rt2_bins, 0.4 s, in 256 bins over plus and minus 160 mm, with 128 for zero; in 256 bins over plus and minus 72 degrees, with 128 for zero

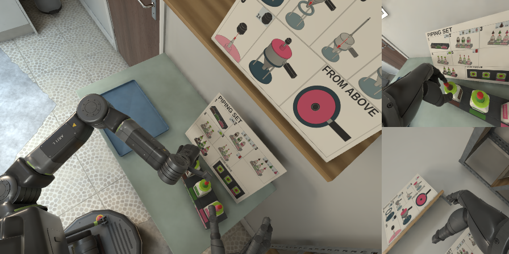R 530 -123 553, 63 77 11, 73 -63 26, 96, tips 15 -12 123, 21 106 124, 4 106 125, -13 107 122, -28 104 102. L 590 95 214, 17 -18 -97, -73 -69 0, 17, tips 15 -24 125, 15 -69 125, 7 -44 73, -10 -40 66, -21 -39 59. Base. Camera 359 -83 1067, 30 34 -89, 88 -45 13

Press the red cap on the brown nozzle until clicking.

0 128 128 128 128 128 128 0 128 128 128 128 128 128 128 128 128 128 128 128 128 128 128 130 129 117 128 128 128 209 128 128 128 128 128 128 128 129 128 128 128 128 128 128 128 128 128 128
